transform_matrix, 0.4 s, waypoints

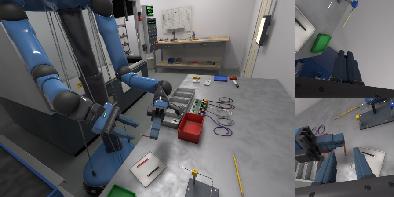R 591 266 204, 14 79 -60, 82 -43 -39, 36. L 600 339 169, 81 -42 -40, 47 8 88, 5. Camera 955 287 516, -87 11 -48, 18 98 -11
right matrix: 0.561 0.817 0.136 0.591 0.434 -0.429 0.792 0.266 0.705 -0.385 -0.595 0.204; gripper: 0.036
left matrix: 0.340 0.472 0.813 0.600 0.903 0.077 -0.422 0.339 -0.262 0.878 -0.400 0.169; gripper: 0.005

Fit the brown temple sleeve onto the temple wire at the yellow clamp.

right matrix: 0.560 0.817 0.136 0.590 0.434 -0.429 0.792 0.267 0.705 -0.384 -0.596 0.202
left matrix: 0.356 0.454 0.817 0.600 0.899 0.074 -0.432 0.340 -0.257 0.888 -0.381 0.170; gripper: 0.000
